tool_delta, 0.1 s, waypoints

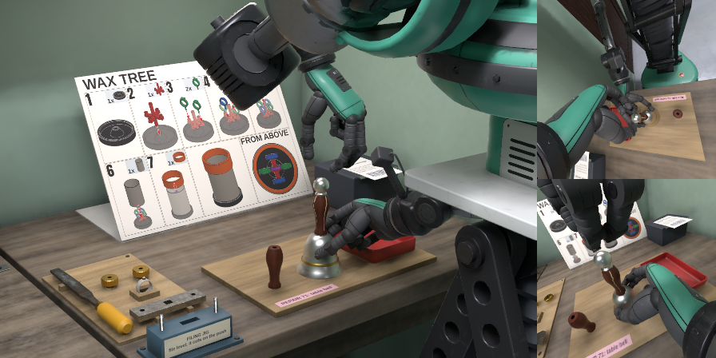R 83 549 1296, -79 62 4, 4 -1 100, 45, tips 15 16 125, 24 75 126, 6 77 126, -10 40 66, -21 39 60. L 82 406 1293, -24 97 11, -86 -26 43, 31, tips 15 -24 124, 24 -70 125, 6 -70 125, -10 -40 66, -21 -39 60. Base. Camera 602, 0 32 95, 100 0 0

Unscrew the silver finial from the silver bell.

R499500501500500500482t503535490i499486497m500485495r500500497l501500497 L501499505500485558501t500500500i500500500m500500500r500500500l500500500 B500500500
